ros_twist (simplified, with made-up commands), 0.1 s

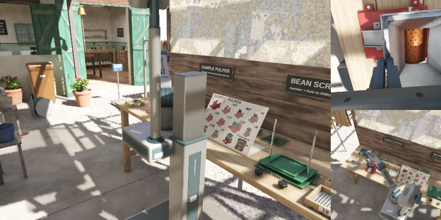R 649 -337 227, 1 -2 -100, 0 -100 2, 3. Base. Camera -954 702 652, 78 -54 -31, -57 -82 0

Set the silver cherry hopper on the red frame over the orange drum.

twist: {linear: {x: 0.000, y: 0.000, z: 0.000}, angular: {x: 0.00, y: 0.00, z: 0.00}}
gripper: {position: 0.000}
cmd_vel: {linear: {x: 0.000, y: 0.000}, angular: {z: 0.00}}
